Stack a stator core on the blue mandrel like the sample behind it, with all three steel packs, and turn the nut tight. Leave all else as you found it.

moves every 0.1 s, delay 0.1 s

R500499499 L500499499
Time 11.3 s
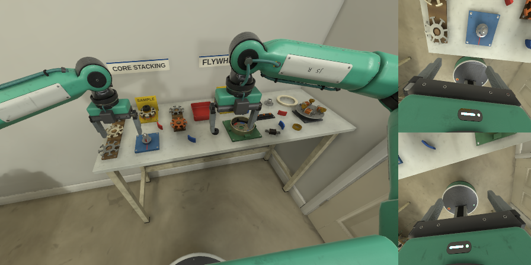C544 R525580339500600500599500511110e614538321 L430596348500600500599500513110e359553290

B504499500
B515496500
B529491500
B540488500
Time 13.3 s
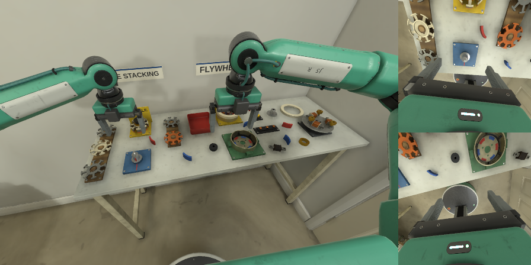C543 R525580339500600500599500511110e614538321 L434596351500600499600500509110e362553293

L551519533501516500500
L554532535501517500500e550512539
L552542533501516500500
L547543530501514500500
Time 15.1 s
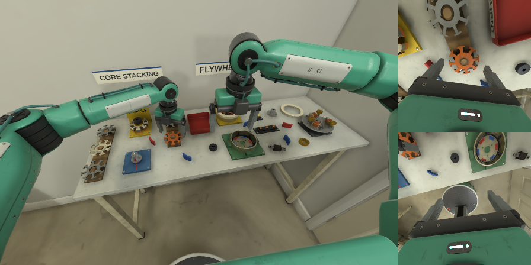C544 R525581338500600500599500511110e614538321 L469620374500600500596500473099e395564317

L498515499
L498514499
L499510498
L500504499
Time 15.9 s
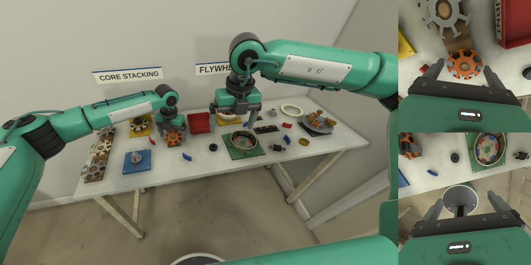C544 R525581338500600500599500511110e614538321 L468627373499600500596500472099e395568316

hold
hold
hold
L499499499501500499495
hold
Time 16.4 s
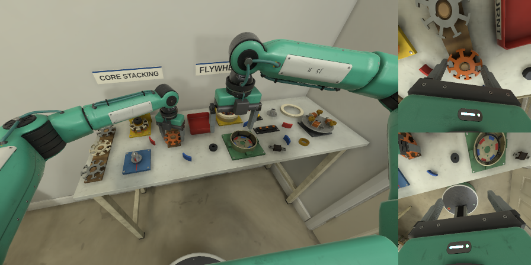C544 R525581338500600500599500511110e614538321 L468627374499600500596500472084e396568316

L499499499500500500500
hold
L500499499
L500498499e500497500
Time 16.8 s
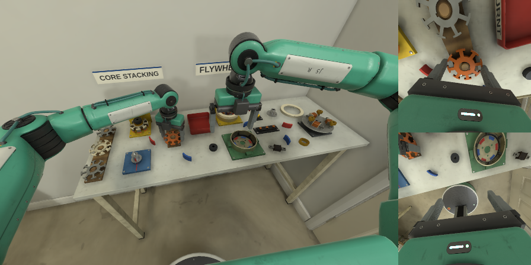C544 R525581338500600500599500511110e614538321 L468627374500600500596500472084e395568316

L500492499e501494501
L498483498500501500500e500491501
L492473492500504500500e493487498
L484466485500508500500
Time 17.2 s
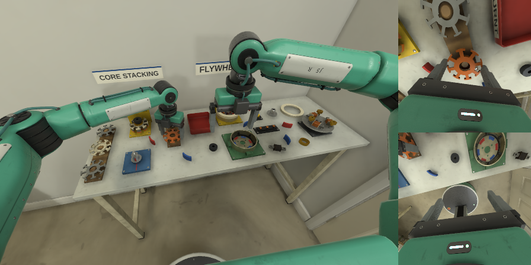C544 R525580338500600500599500511110e614537321 L468622373500600500596500471084e395565316

L473470474500515500500
L463482465500521500500
L456492460499527500500
L454497458499530500500
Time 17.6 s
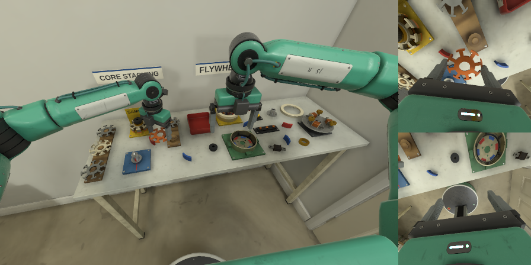C544 R525581338500600500599500511110e614538321 L455612362500600501586501449084e382561310

L456500458499528500500e457499464
L461500462499524500500e463499465
L472500473499517500500e476499475
L482500483500510501500
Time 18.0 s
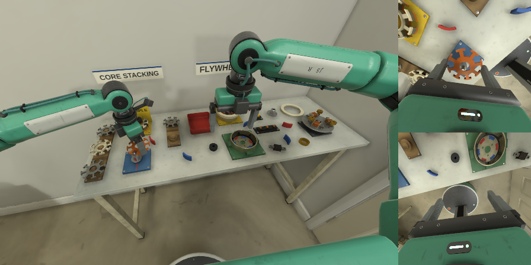C543 R525580339500600500599500511110e614538321 L438612346500600500561500420084e363560295

L492501492500504501500
L498499497
hold
hold
hold
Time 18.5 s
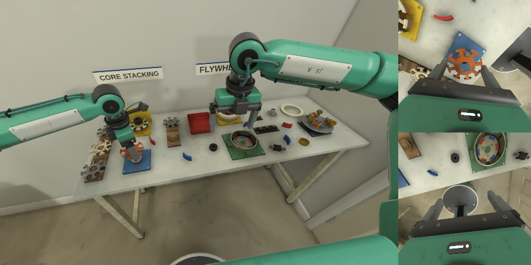C543 R525580339500600500599500511110e614538321 L435612343500600500556500417084e359560290

hold
hold
L501500499
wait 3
L500501500
L500505500
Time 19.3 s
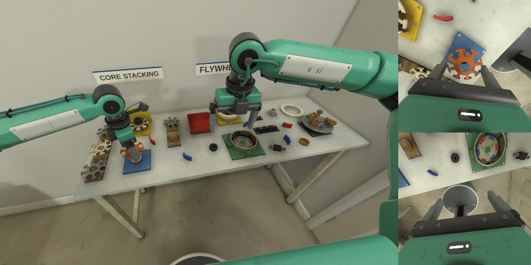C544 R525580339500600500599500511110e614538321 L435612343500600500556500417084e359560290

L500510500
L500513500
L500515499
L500516499
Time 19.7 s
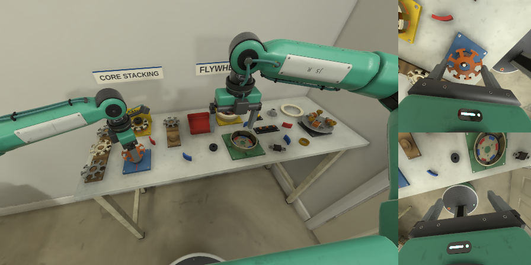C544 R525580339500600500599500511110e614538321 L435616344500600500556500417084e359562291

L500516499
L500514499
L500512499
L500509499
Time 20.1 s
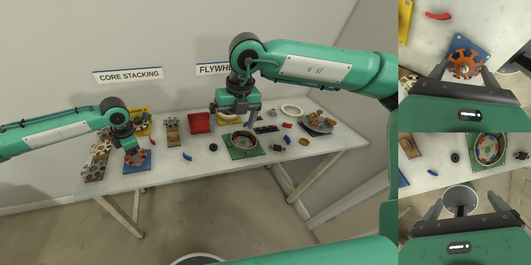C544 R525580339500600500599500511110e614538321 L435623344500600500556500417084e359565290

L500505499
L500503499
hold
hold
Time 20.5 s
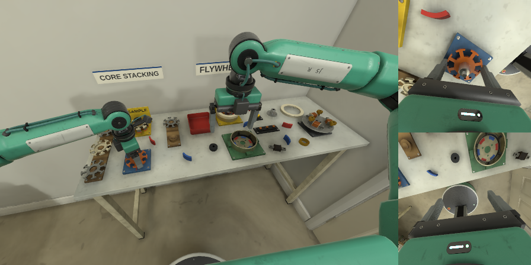C544 R525580339500600500599500511110e614538321 L435626344500600500556500417084e359567290

hold
L500499499500500500514
hold
hold
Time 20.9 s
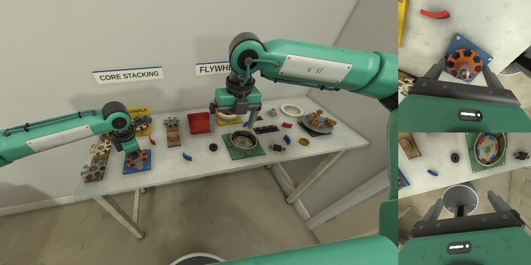C544 R525580339500600500599500511110e614538321 L435627344500600500556500417098e359567290

hold
L500496499
L500490499
L497480498
L491470495500499500500
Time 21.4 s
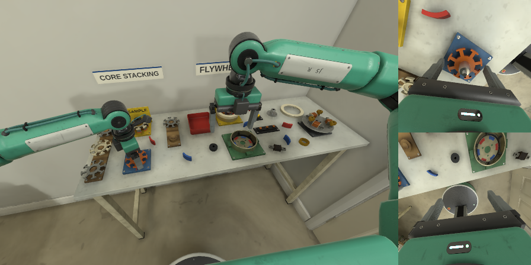C544 R525580339500600500599500511110e614538321 L435625344500600500556500417098e359566290

L479469491500496500500e486483484
L466477487500493500500
L455487484500491500500
L448495482500489500500
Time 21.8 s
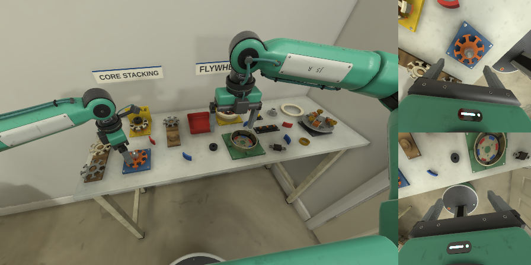C544 R525580339500600500599500511110e614537321 L426613341500600501560501420098e353560283

L449503481500489500500
L453511482500490500500
L464516486499492500500
R501500500 L476516491499495500500
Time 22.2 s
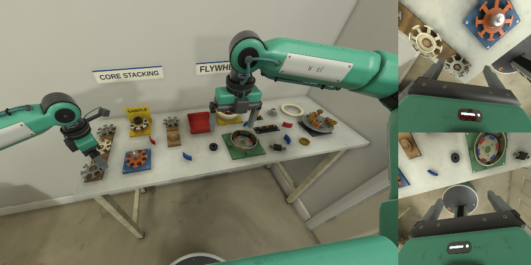C543 R525580339500600500599500511110e614537321 L405614334500600501572500430098e343561265

L487512495e497500491
hold
hold
hold
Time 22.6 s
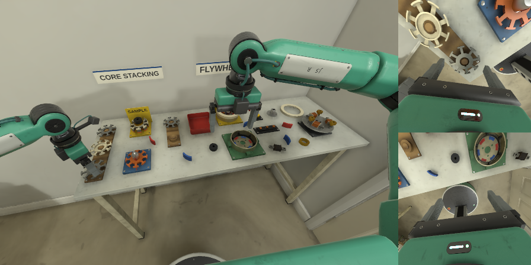C543 R525580339500600500599500511110e614538321 L398620331500600500575500434098e341562258

hold
hold
L500504500
L500509500
L501512499500499500500
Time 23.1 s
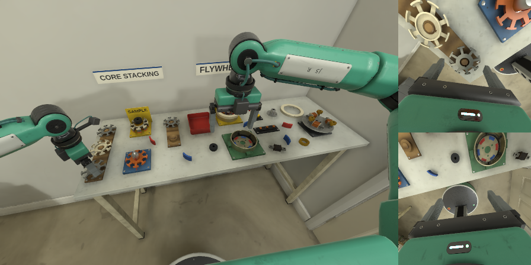C543 R525580339500600500599500511110e614538321 L398621332500600500575500434098e341562259

L501511499
L501507499
L500503500
hold
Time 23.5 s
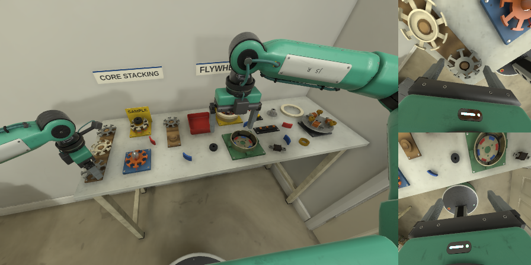C543 R525580339500600500599500511110e614538321 L398626332500600500575500434098e341564259

hold
L501499499500500500481
hold
hold
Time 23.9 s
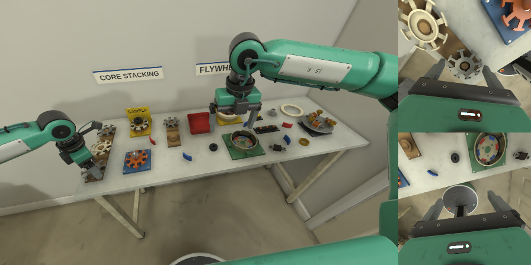C543 R525580339500600500599500511110e614538321 L398626332500600500575500434084e341564259

hold
hold
L501499499501500500493
L501499499501500500504
hold
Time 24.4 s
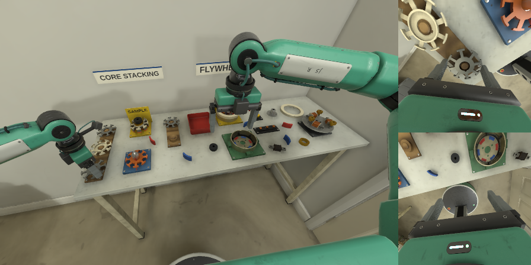C543 R525580339500600500599500511110e614538321 L398626332500600500575500434083e341564259

hold
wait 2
L500493499
L501486499
L507475502500498501500
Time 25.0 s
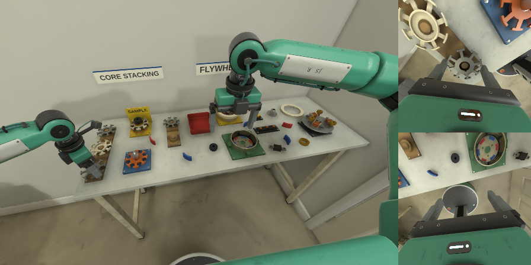C543 R525580339500600500599500511110e614538321 L398624331500600500575500434083e341564258

L516468505500494501500
L530472509500489500500
L541482513500485500500e516494538
L550492516500480500500e522495546
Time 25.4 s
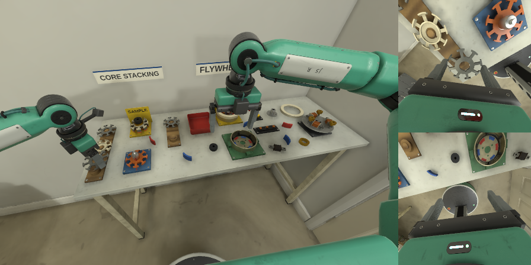C543 R525580339500600500599500511110e614538322 L407614335500600500582500443083e343561264

L553496518500477500500
L550498516500478499500
L545499513500482499500
L532499509501487500500
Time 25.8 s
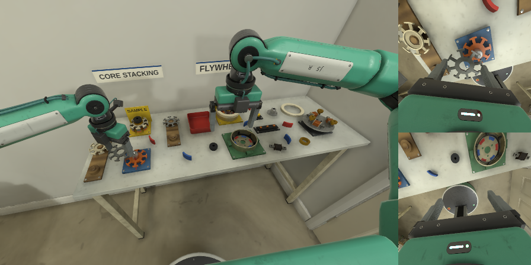C544 R525579339500600500599500511110e614537321 L428611341500600500596500471083e353559283

L520499506501493500500
L509499502
L502499500500499500500
hold
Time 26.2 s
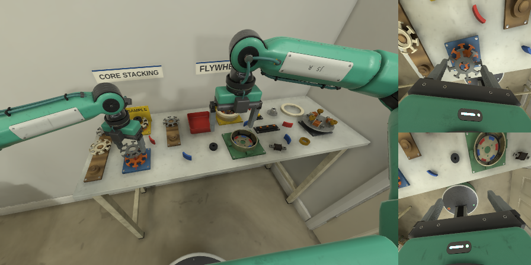C544 R525579339500600500599500511110e614537321 L435611344500600500598500480083e359559291

hold
L500501499
L500504499
L500508499
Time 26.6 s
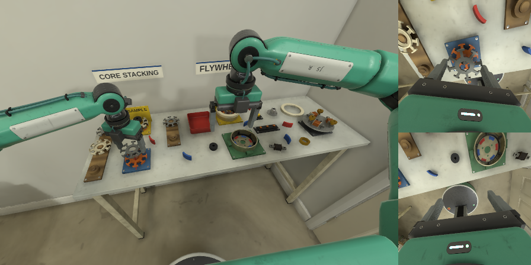C544 R525579339500600500599500511110e614537321 L435612344499600500598501481083e359560291

L500511499
L500513499
L500514499
L500514499
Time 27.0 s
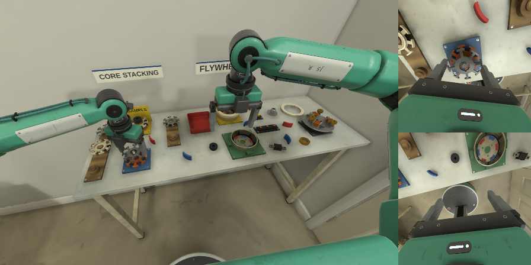C544 R525579339500600500599500511110e614537321 L435617344500600500598500481083e359562291

L501513499
L501510499
L500507499
L500504499
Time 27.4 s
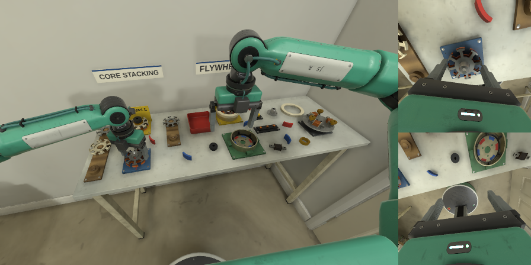C544 R525579339500600500599500511110e614537321 L435623344499600500598501481083e360565291

L500502499
hold
hold
L500500499500500500514
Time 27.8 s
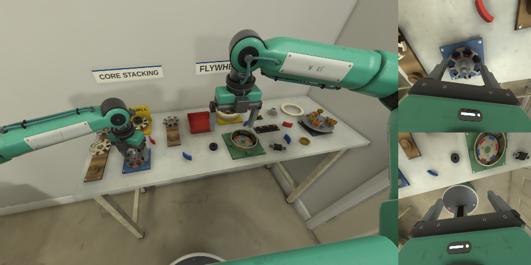C543 R525579339500600500599500511110e614537321 L435624344499600500598501481083e360565291

hold
hold
hold
L501497499
L501491499
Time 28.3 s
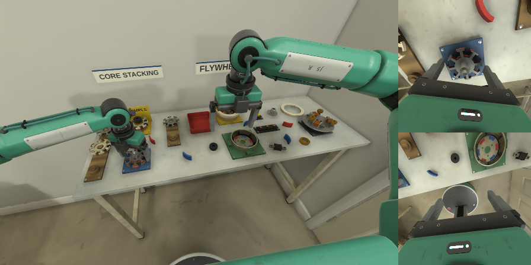C544 R525579339500600500599500511110e614537321 L435624344500600500598500481097e360566291

L501483501
L505474509500499500500
Re499502501 L511470520500498500500e515485517
L518478536500497500500e525487527
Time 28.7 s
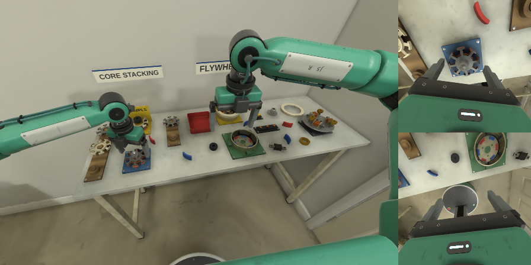C543 R525579339500600500599500511110e614537321 L436618346500600500598500481097e361563292

L524489549500496500503
L528497556500495500500
L529498559501494500500
L530499559501493500500
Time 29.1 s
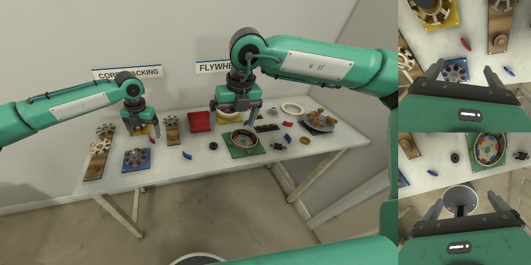C544 R525578339500600500599500511110e614537321 L445611364500600499599500487100e375559305

L530500559501493500500e559499533
L527506555501495500500e560499529
L524511551501496500500
L518516537502497500500
